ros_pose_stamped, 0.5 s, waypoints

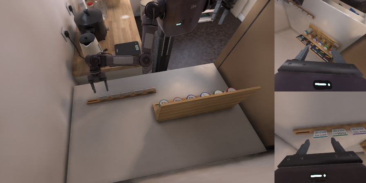R 368 -675 93, 53 -6 -85, 12 99 1, 75. L 333 66 413, 46 -45 -76, -9 84 -54, 80. Base. Camera 884 -531 862, -49 10 -87, 28 96 -4
right_pose: {position: {x: 0.3677, y: -0.6748, z: 0.0934}, orientation: {x: 0.056, y: 0.960, z: -0.013, w: 0.274}}
right_gripper: {position: 0.0752}
left_pose: {position: {x: 0.3325, y: 0.0656, z: 0.4126}, orientation: {x: -0.110, y: 0.933, z: -0.265, w: 0.218}}
left_gripper: {position: 0.0800}
base: {forward: 0.0000, left: 0.0000, turn_left: 0.000}

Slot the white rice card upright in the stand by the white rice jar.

right_pose: {position: {x: 0.3964, y: -0.6766, z: 0.0487}, orientation: {x: 0.055, y: 0.959, z: -0.016, w: 0.277}}
left_pose: {position: {x: 0.3326, y: 0.0657, z: 0.4125}, orientation: {x: -0.110, y: 0.933, z: -0.266, w: 0.217}}
